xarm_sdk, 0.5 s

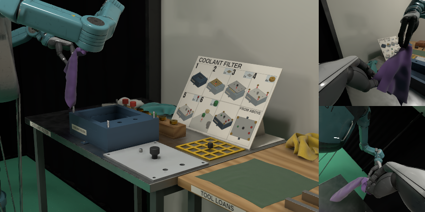R 424 -70 307, -4 29 -95, -15 94 30, 0, tips 16 42 123, 21 55 125, 5 53 124. L 432 88 229, -13 -62 -78, -94 33 -10, 0, tips 16 -41 123, 21 -55 125, 4 -57 124. Base. Camera -447 -1663 511, 60 76 -24, 79 -62 0
right.set_servo_cartesian([424.4, -70.5, 306.9, 162.7, 0.2, -171.1])
right.set_gripper_position(0)
right.move_thumb(15.9, 42.3, 122.8)
right.move_index(20.9, 55.3, 125.1)
right.move_middle(4.5, 53.4, 123.9)
left.set_servo_cartesian([432.2, 88.3, 228.5, -172.5, -38.5, -114.0])
left.set_gripper_position(0)
left.move_thumb(15.7, -40.7, 123.4)
left.move_index(21.3, -54.8, 125.0)
left.move_middle(3.6, -56.6, 124.1)
base.move(0.0, 0.0, 0.0)

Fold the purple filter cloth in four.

right.set_servo_cartesian([438.8, -78.7, 277.1, 167.7, -0.3, -186.0])
right.set_gripper_position(3)
right.move_thumb(17.1, 53.1, 118.8)
right.move_index(20.6, 46.1, 121.7)
right.move_middle(3.9, 51.7, 122.9)
left.set_servo_cartesian([441.6, 95.3, 248.9, -171.6, -21.2, -103.1])
left.move_thumb(16.9, -53.6, 118.5)
left.move_index(20.3, -44.6, 121.0)
left.move_middle(4.0, -54.6, 123.0)
base.move(0.0, -0.1, 0.0)
